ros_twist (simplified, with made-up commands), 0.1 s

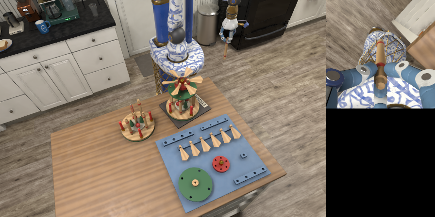R 261 254 248, 1 1 -100, 20 -98 -1, 11, tips 0 -14 146, 12 7 146, -12 7 146. Base. Camera 1169 -486 1033, -59 17 -79, 38 92 -8

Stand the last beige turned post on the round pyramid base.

twist: {linear: {x: -0.042, y: -0.260, z: 0.021}, angular: {x: 0.04, y: -0.03, z: -0.48}}
gripper: {position: 0.000}
thumb: {thumb_x: 0.000, thumb_y: 0.000, thumb_z: 0.000}
index: {index_x: 0.000, index_y: 0.000, index_z: 0.000}
middle: {middle_x: 0.000, middle_y: 0.000, middle_z: 0.000}
cmd_vel: {linear: {x: 0.000, y: 0.000}, angular: {z: 0.00}}
